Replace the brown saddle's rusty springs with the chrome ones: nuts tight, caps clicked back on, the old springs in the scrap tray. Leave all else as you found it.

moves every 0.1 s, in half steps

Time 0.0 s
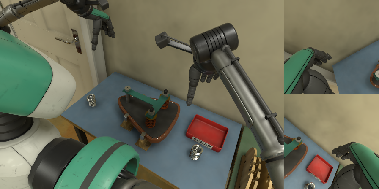C543 R541581353500600500544500590096t515488623i521606624m504606625r487607622l472604602e547557251 L466576416500600500456500410096t515512623i521394624m504394625r487393622l472396602e376560399

hold
R502500499
R507502497501502502500
R517504495504504505500
R530510495506508509500
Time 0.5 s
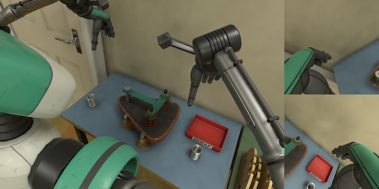C543 R543581353499600502545499589096t515488623i521606624m504606625r487607622l472604602e548559251 L466576416500600500456500410096t515512623i521394624m504394625r487393622l472396602e376560399

R537518496506510510500
R537528502507510512500
R532536511506508515500e530580516
R524542523506504515500e532584533
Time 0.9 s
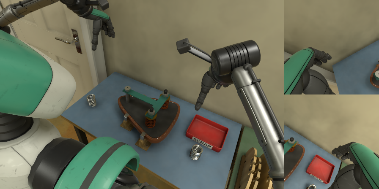C543 R550586354490599507551499586096t515488623i521606624m504606625r487607622l472604602e553573252 L466576415500600500456500410096t515512623i521394624m504394625r487393622l472396602e376560399

R508548538503498514500e530582550
R489548554500494511500e531576569
R471544567498492507500e527566586
R453534577497486499500e522550599
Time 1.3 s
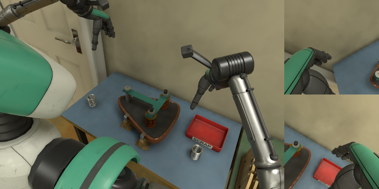C543 R548595364481598508548502588096t515488623i521606624m504606625r487607622l472604602e560589266 L467576415500600500456500410096t515512623i521394624m504394625r487393622l472396602e376560399

R440528577495484493500e514534606
R433518576496484489500e506514607
R430510568496484484500e501500596
R435504558495484483500e496490588
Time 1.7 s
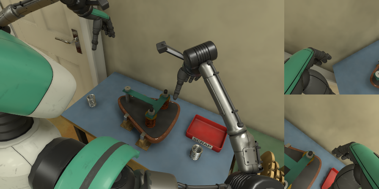C543 R535600380488599502537502593096t515488623i521606624m504606625r487607622l472604602e561593288 L466576416500600500456500410096t515512623i521394624m504394625r487393622l472396602e376560399

R443500546497486482500e492484572
R454498535499490486500e491484555
R468498521500494489500e493488537
R483498511500498494500e497490519
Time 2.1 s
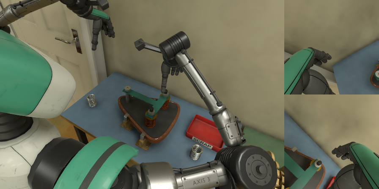C543 R525600388499600500530501595096t515488623i521606624m504606625r487607622l472604602e560591300 L466577416500600500456500410096t515512623i521394624m504394625r487393622l472396602e376560399

Re500496504
hold
hold
hold
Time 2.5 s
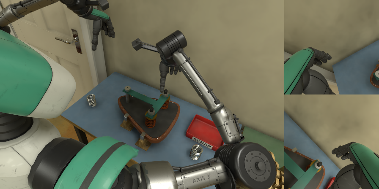C543 R525600388500600500530500595096t515488623i521606624m504606625r487607622l472604602e560590301 L466576416500600500456500410096t515512623i521394624m504394625r487393622l472396602e376560399

hold
Ri499500500m500490500r500497501
Ri497500500m500466493r500476499l501488505
Ri495500500m501445471r501442481l505457504
Ri495500500m502450457r502439455l507437481
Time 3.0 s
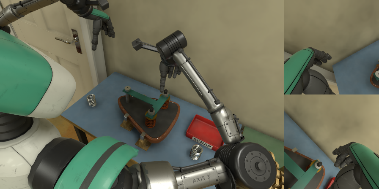C543 R525600388500600500530500595086t515488623i518606624m504572618r487580620l473589608e560590301 L466576416500600500456500410096t515512623i521394624m504394625r487393622l472396602e376560399

Rm502471460r503460449l506449455
Rm501491478l502476457
Rm501497492r501499487l500498476
Rm500500495l501500494
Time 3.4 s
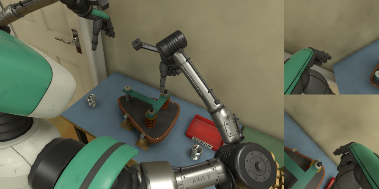C543 R525600388500600500530500595071t515488623i515605624m506543578r490540570l478539563e560590301 L466576416500600500456500410096t515512623i521394624m504394625r487393622l472396602e376560399

Rm500500496r500500496l501500496
hold
Rr500500498 Li501500500r500516501l500505502
Rr500500499 Li502500500m501500500r500544493l502529507
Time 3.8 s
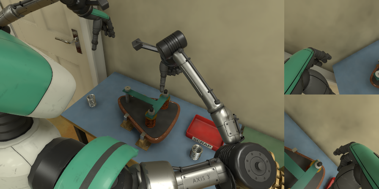C543 R525600388500600500530500595072t515488623i515605624m506544575r490540567l479539560e560590301 L466576416500600500456500410096t515512623i522394624m504394625r487402622l472399604e376560399

Lm502500500r502563465l506558492
Li502500500r503550448l507560464
Lr502522456l505535455
Lr501504479l501509465
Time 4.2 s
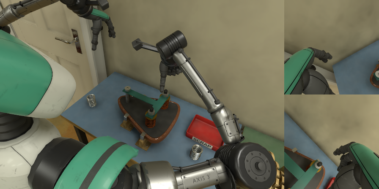C543 R525600388500600500530500595072t515488623i515605624m506544574r490540566l479539560e560590301 L466576416500600500456500410096t515512623i524395624m506394625r490460572l479462569e376560399

Ll500500488
Lr500500498l501500498
Lr500500496l501500497 B498500497
Lr500499496l500499497 B491498485
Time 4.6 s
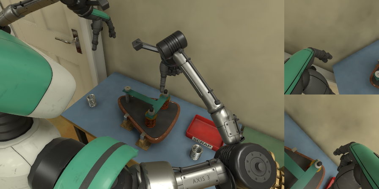C543 R525600387500600500531500595072t515488623i515605624m506544574r490540566l479539560e560590300 L467577415500600500455500411096t515512623i524395624m506394625r490460568l479461561e376560399

Lr500500498 B481497470
Lr500500499 B476496463
B480497469
hold
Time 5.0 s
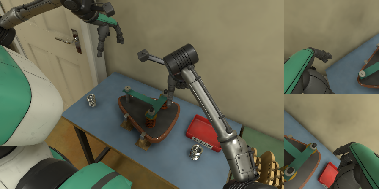C543 R530599370500600500539500592072t515488623i515605624m506544574r490540566l479539560e557590281 L475576402500600500447500415096t515512623i524395624m506394625r490460567l479461560e383560396

hold
hold
hold
hold
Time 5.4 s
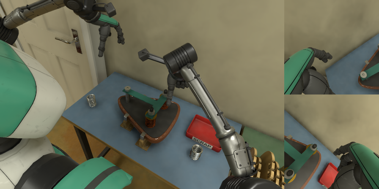C543 R531600372500600499539501592072t515488623i515605624m506544574r490540566l479539560e557590281 L475577405500600499447499415096t515512623i524395624m506394625r490460566l479461560e383560396

hold
hold
hold
hold
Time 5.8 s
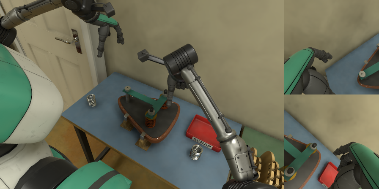C543 R530600371500600500539500592072t515488623i515605624m506544574r490540566l479539560e557590280 L475576403500600500447500415096t515512623i524395624m506394625r490460566l479461560e383560396

hold
hold
hold
hold
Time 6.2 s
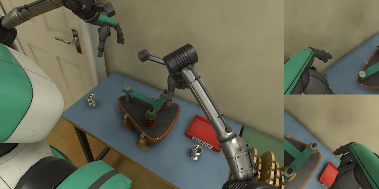C543 R530600370500600500539500592072t515488623i515605624m506544574r490540566l479539560e557590280 L475576403500600500447500415096t515512623i524395624m506394625r490460566l479461560e383560396

hold
hold
hold
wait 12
R500496504t500502501i500494502 L500496500t500498500i500504501m500502500
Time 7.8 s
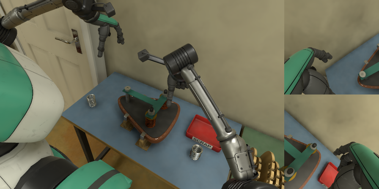C543 R530600371500600500539500592072t515488623i515605624m506544574r490540566l479539560e557590280 L475576404500600500447500415096t515512623i524395624m506394625r490460566l479461560e383560396

R500494511t500507502i500487502 L500494500500502500500t500493501i500510501m500507500
R498498522502500499500t500512501i500484498 L500490500500504500500t500489501i500514501m500512500
R498504533t500513501i500488496 L498486501500506500500t500485501i500512500m500512500
R498512544502500499500t500510500i500491490 L497482503500508500500t500487500i500511500m500512500
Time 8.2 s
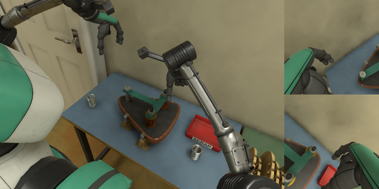C543 R530599375500600501539500592053t515498625i515588623m506544574r490540566l479539560e556590284 L475575404500600500445500416080t515501624i524408626m506405625r490460566l479461560e383559396

R498518550502500499500i501489484 L496480506500508500500t500488500i500511500m500512500
R498524555504500499500t500502497i501489487 L494482507500508500500t500487500i500512500m500512500
R499530556t500505493i501490492 L491484510500508500500t500487500i500511500m500512500
R499532556504500499500t501510485i501490498 L490488513500506500500t500495500i500505500m500510500
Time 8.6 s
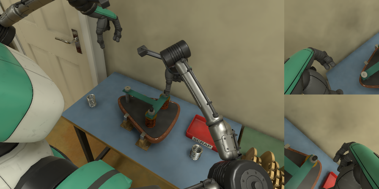C543 R530603385500600502539498592041t515504624i516577609m506544574r490540566l479539560e554592292 L474571405500600500441500420054t515488624i524420626m506417625r490460566l479461560e382559395

R498536555t501511484i501495500 L490492513500506500500t500497500i500504500m500505500
R497538548504500499500t501510488i501495500 L490498513500508500500t500498500m500503500
R498538544t500510494 L488502513502508499500t500492499i500506499m500503499r500500499l500500499
R500536532503500497500t501510498 L490506513502506499500t500499500i500501500m500501500
